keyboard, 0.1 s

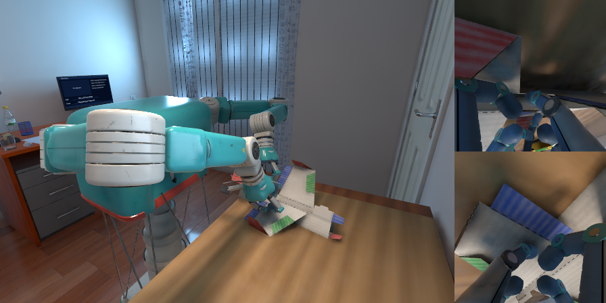R 104 380 564, 35 90 26, 72 -44 53, 4, tips 0 2 122, 19 0 91, 0 19 91, -20 0 91. L 122 368 668, 4 88 -48, 93 15 35, 8, tips 0 1 124, 19 0 91, 0 -20 91, -19 0 91. Base. Camera 1220, -1 34 94, 100 3 0

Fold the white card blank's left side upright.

R> z31 L> d2 f2 w2 i1 l1 x1
